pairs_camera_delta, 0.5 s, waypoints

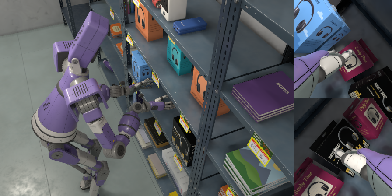R 106 -8 1907, 38 -52 77, 91 38 -19, 33, tips 68 88 87, 32 131 109, 5 141 114, -21 132 110. L 18 -46 1941, 94 32 -11, -29 55 -78, 33, tips 69 -88 86, 32 -131 108, 5 -141 115, -21 -133 109. Base. Camera 1467, 0 -71 -71

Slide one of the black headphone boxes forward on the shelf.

R: position x=+117 y=+70 z=-71 rotation rx=-0.1 ry=+1.7 rz=-0.5 grip=-1 thumb thumb_x=+0 thumb_y=+0 thumb_z=+0 index index_x=+0 index_y=+0 index_z=+0 middle middle_x=+0 middle_y=+0 middle_z=+0 | L: position x=+179 y=+43 z=-45 rotation rx=+0.6 ry=-1.2 rz=-2.4 grip=-1 thumb thumb_x=+0 thumb_y=+0 thumb_z=+0 index index_x=+0 index_y=+1 index_z=+1 middle middle_x=+0 middle_y=+0 middle_z=+0 ring ring_x=+0 ring_y=+1 ring_z=+1
